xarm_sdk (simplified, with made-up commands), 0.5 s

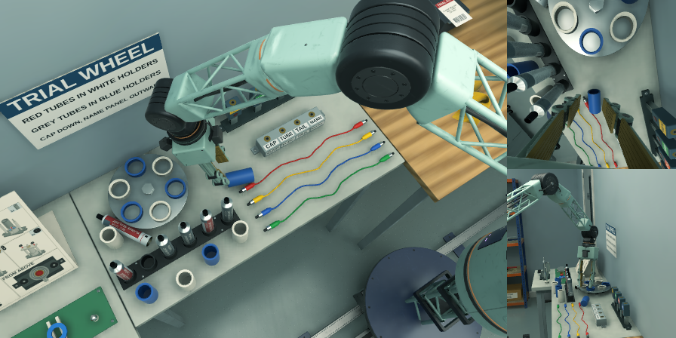R 684 546 1003, -16 -23 -96, 87 -49 -2, 58. Base. Camera 263 751 2099, 31 -24 -92, -53 -85 4
arm.set_servo_cartesian([684.4, 545.9, 1002.8, -178.6, 16.3, 61.1])
arm.set_gripper_position(278)
base.move(0.0, 0.0, 0.0)

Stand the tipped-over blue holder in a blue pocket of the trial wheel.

arm.set_servo_cartesian([686.3, 549.1, 993.6, -179.9, 39.1, 72.2])
base.move(0.0, -0.1, 0.0)
